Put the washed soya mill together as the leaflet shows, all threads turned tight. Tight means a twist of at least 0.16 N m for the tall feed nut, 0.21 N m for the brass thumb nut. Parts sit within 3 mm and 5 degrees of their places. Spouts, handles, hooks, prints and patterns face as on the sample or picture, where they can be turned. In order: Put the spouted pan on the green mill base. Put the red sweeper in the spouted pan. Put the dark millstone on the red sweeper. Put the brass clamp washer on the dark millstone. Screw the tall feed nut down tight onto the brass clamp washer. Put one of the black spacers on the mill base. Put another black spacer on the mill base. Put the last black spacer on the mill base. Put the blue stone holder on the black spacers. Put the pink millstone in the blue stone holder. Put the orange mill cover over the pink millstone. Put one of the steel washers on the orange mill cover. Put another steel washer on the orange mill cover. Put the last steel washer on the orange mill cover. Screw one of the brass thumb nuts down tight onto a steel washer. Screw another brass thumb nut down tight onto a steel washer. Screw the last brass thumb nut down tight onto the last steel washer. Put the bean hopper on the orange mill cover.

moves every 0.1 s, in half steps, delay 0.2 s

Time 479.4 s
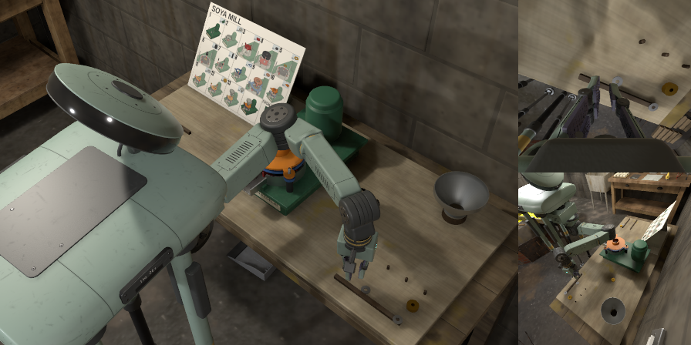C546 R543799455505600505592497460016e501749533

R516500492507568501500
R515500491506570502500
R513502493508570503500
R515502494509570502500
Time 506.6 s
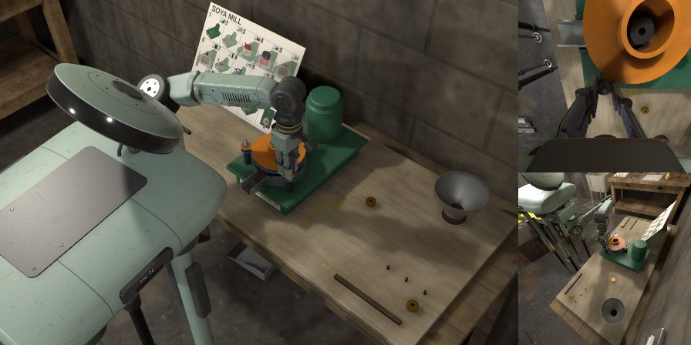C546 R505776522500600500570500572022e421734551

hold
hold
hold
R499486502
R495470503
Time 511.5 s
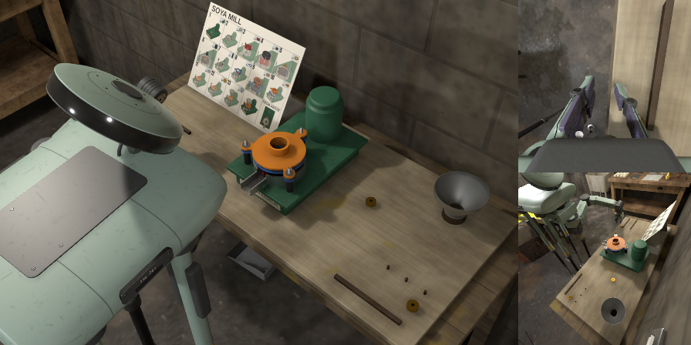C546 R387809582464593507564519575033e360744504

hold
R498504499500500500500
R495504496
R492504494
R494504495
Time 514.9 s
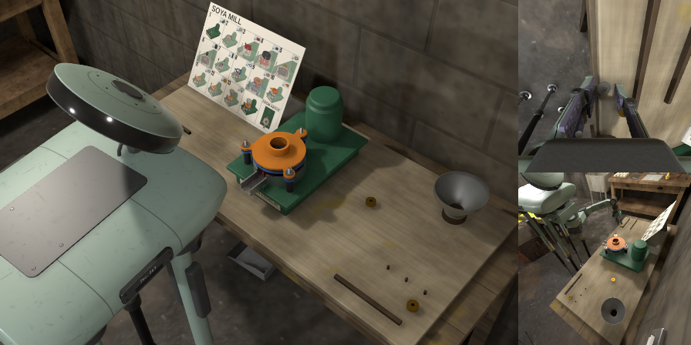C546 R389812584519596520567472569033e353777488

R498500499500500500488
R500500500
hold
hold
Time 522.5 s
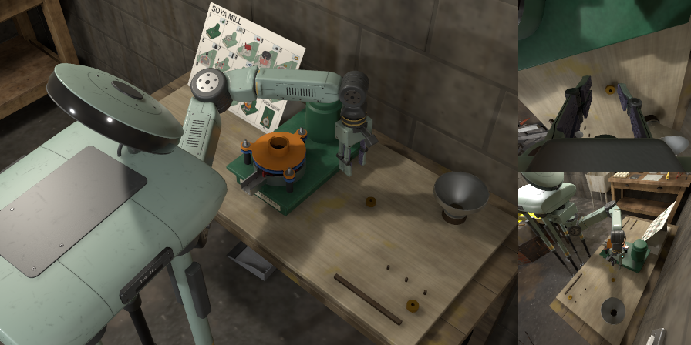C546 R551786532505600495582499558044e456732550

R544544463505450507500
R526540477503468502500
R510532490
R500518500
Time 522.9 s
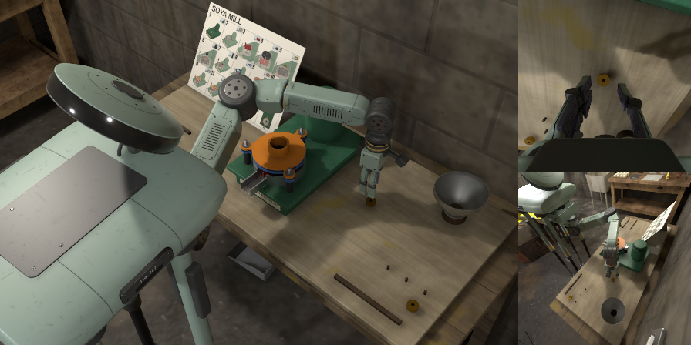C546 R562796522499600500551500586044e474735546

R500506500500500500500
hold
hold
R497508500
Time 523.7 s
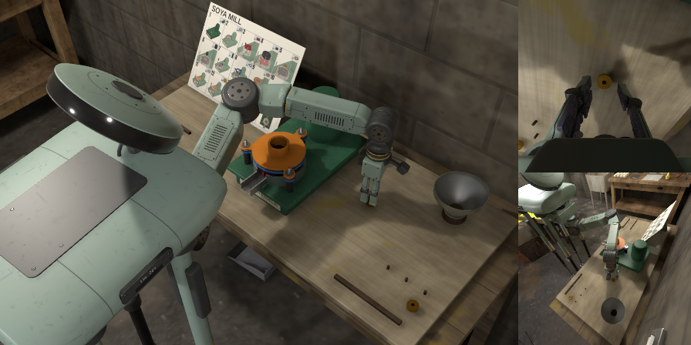C546 R562803522500600500549500587044e475737546

R500524500500500500460
R500512500500500500460
R500506500500500500460
R500502500500500500461
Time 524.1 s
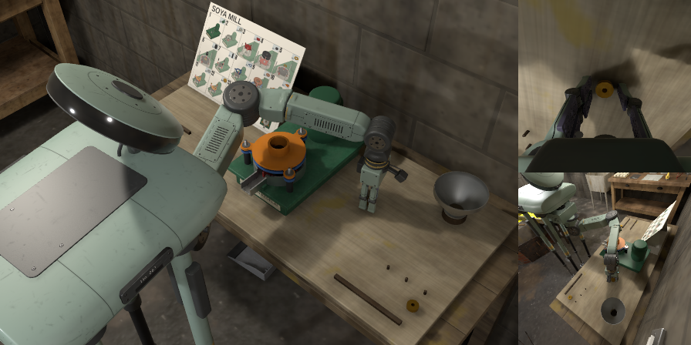C546 R562809522500600500549500587042e475741547

hold
hold
hold
hold
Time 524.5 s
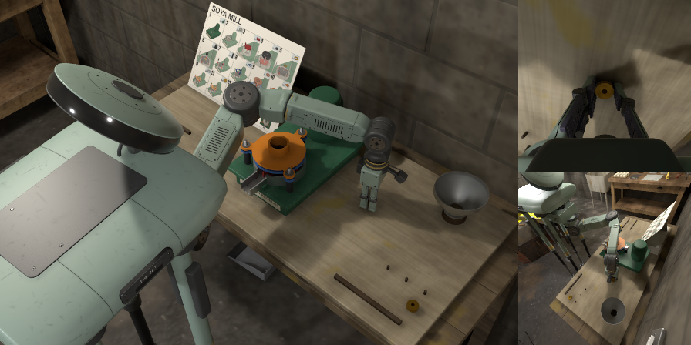C546 R562810522500600500549500587028e475741548

R497486500500496500500
R494472501500492500500
R484466500500478500500
R473466499500460500500
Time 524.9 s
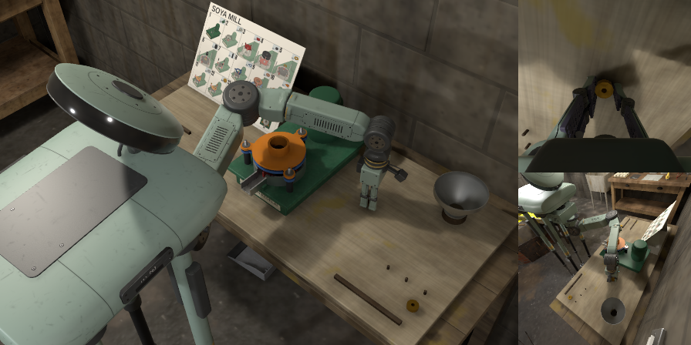C546 R561808522500600500547500588027e475740548

R462466500500444500500
R457462499500434500500e458478508
R454462500500432500500e459492511
R454464500499432502500e460500512
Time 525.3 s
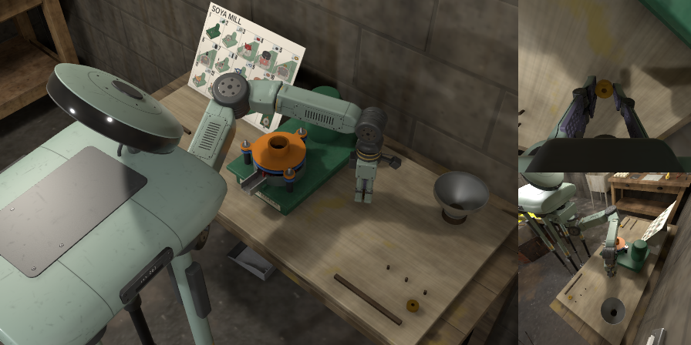C546 R555800522501600500515500599027e469734548

R456462501499432502500e461500510
R456462501499432502500e461490505
R453462501500428500500e459496506
R454462500500430500500e459490503
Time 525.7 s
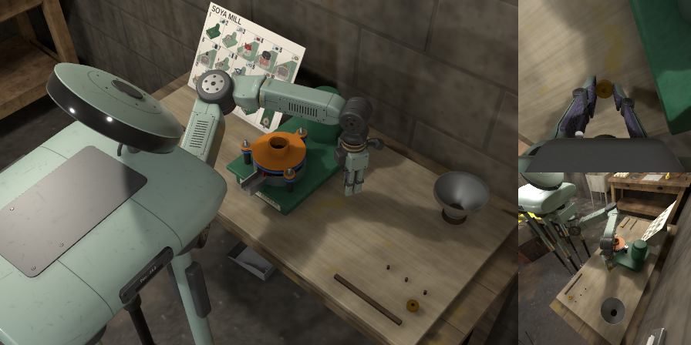C546 R545792522501600500464500593027e460733550

R454464500499432502500e458478498
R454464500499432502500e462492500
R454462500499430502500e460490499
R454462500499430502500e457478494
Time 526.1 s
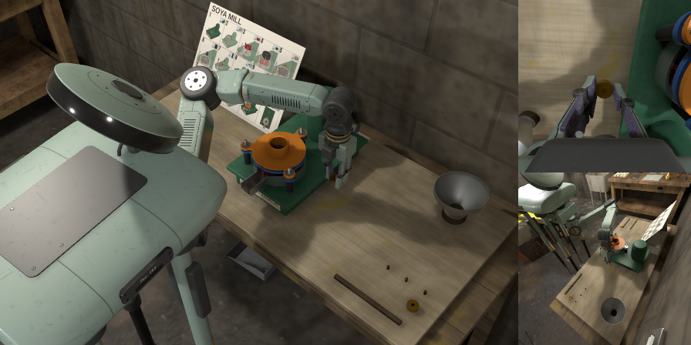C546 R534784522501600500422500562027e450730551

R454462500499430502500e461490497
R456464501500432500500e461490495
R456466501499432502500e456478488
R454466500499430502500e459490493
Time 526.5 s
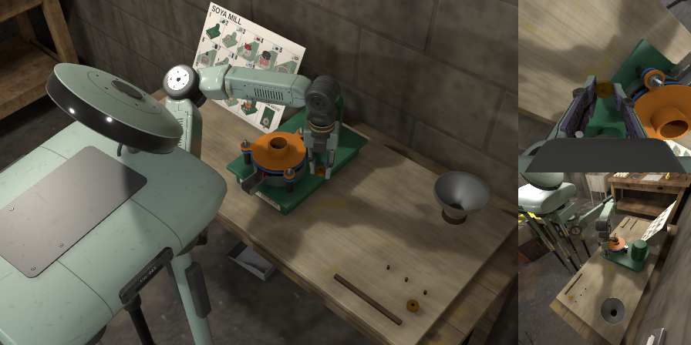C546 R524775522501600500401501513027e440728550

R456470501500430500500e459490491
R455476502499430502500e449474480
R454478500499432502500e448464472
R457482499500436500500e450466470
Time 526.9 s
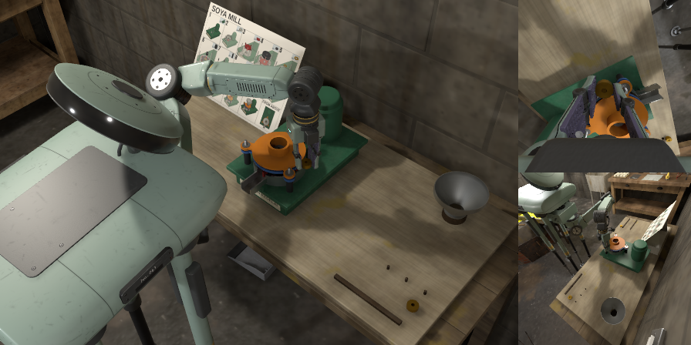C546 R514768522501600500408501461027e430725548

R467492500500450500500e460476476
R477502500499464502500e473488486
R487516500499480502500e491514505
R494524501500492500500e502534520
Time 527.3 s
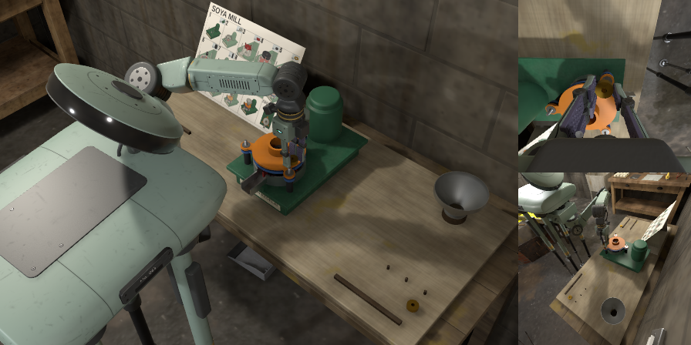C546 R506766522501600500433501426027e419718543

R499518502e505528517
R500506500e505510507
hold
hold
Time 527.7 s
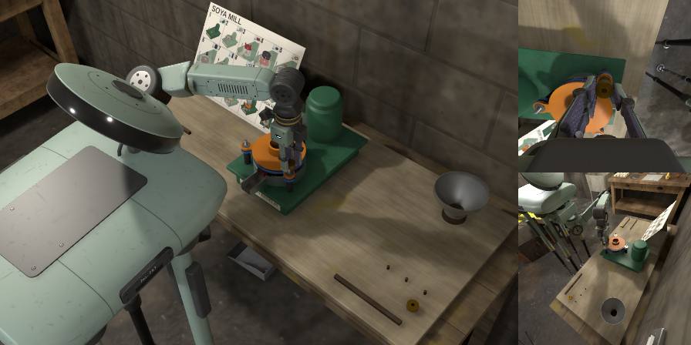C546 R505769522500600500438500422027e418722545

hold
R499502502
R498506503
R498508503
R500510500
R500510500
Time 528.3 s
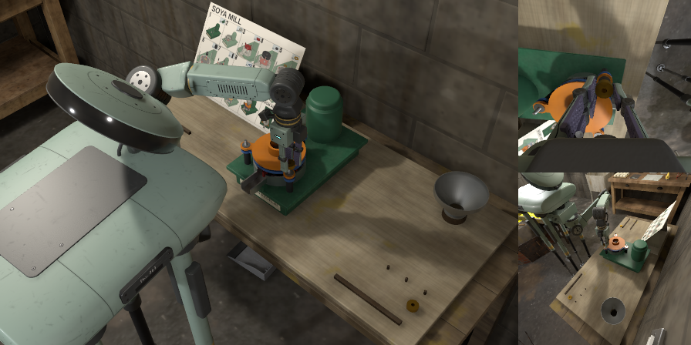C546 R504770522500600500438500422027e418723545

R500498500
hold
hold
hold
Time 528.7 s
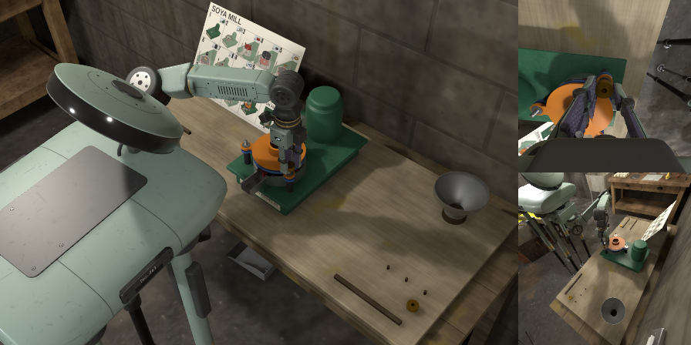C546 R504771522500600500438500422027e417723545

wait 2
R502502501
R503504502
R500504503
R498502503
R497500500
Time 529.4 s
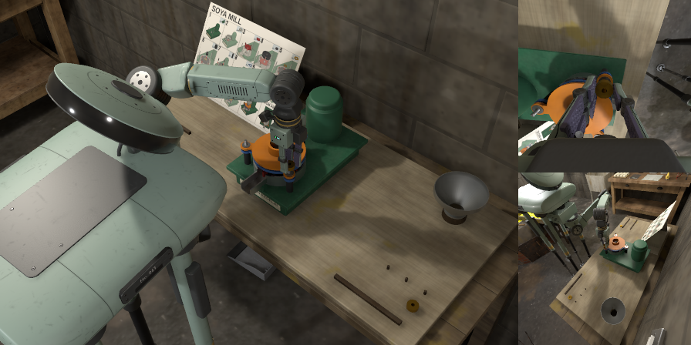C546 R504771522500600500438500422027e418723545

R498500499
R500500497
R502500497
hold
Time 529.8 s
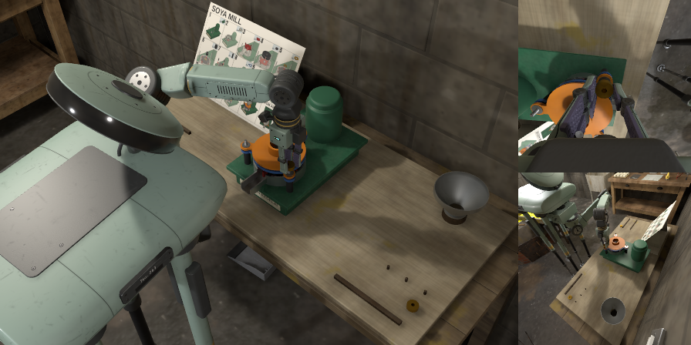C546 R504771522501600500438500422027e417723545

R503500502
hold
R499502502
hold
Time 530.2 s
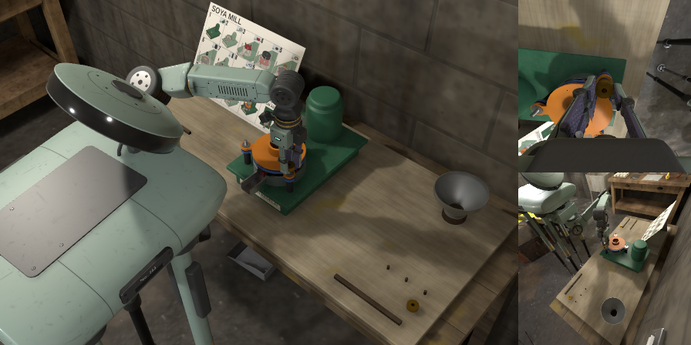C546 R504771522500600500438500422027e418723545

hold
hold
R500502500
R500506500
R500510500
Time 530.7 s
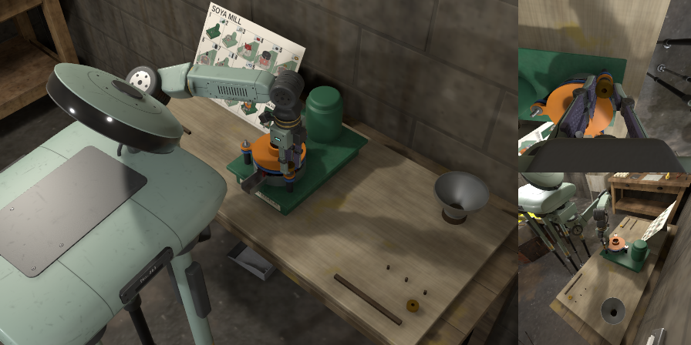C546 R504772522500600500438500422027e417723545

R500512500
hold
R500500500
hold
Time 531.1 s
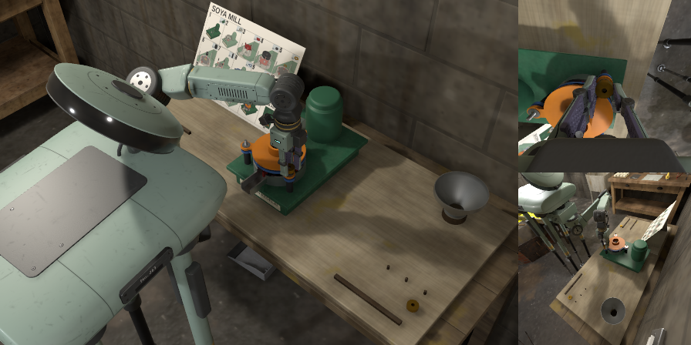C546 R504774522500600500438500422027e417724545

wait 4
R502500501500508500500
R502500501500548500500
R502500501500592500500
R500500500502614501500e524562531
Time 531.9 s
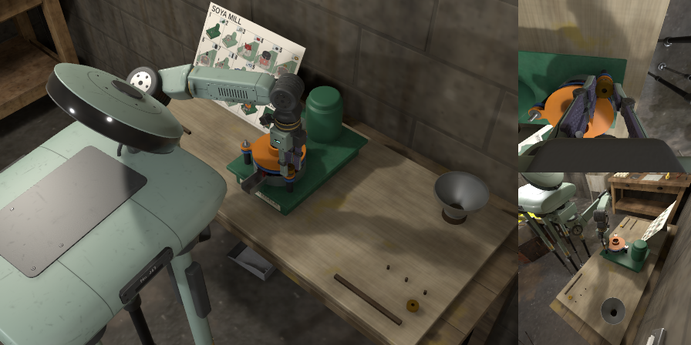C546 R504774522500600500432500427027e418724546

R500500500501618498500e514540518
R500500500500618500500e505514507
R500500500500614500500e502508504
R498500499500616500500e500502500
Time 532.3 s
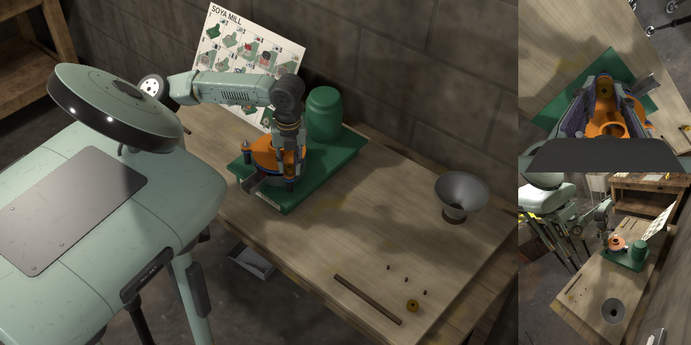C546 R504774522500600500400500502027e421734551

R498500499500616500500e497496498
R498500499500620500500e495494496
R497500500502618501500e498498499
R497500500502616501500e498498499
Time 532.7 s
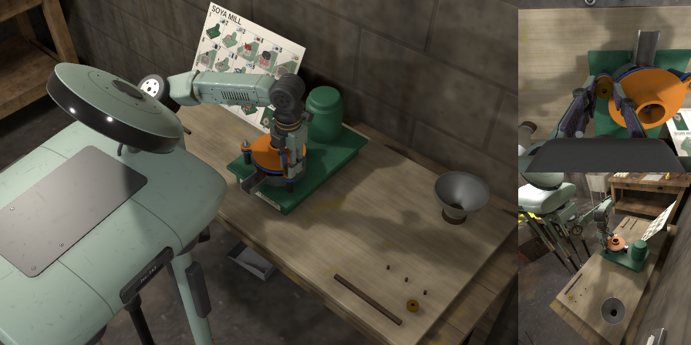C546 R505774522501600500439500579027e421735551

R497500500502618501500e498498499
R497500500502618501500e502502501
R496500502502614501500e502502501
R496500502502616501500e498496499
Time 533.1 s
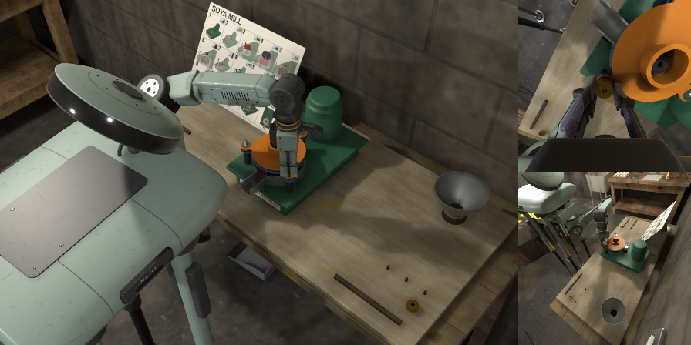C546 R505774522501600500523500597027e421734551

R496500502502616501500e498498499
R496500502503618500500e500502500
R496500502503618500500e498498499
R496500502503616500500e497496498
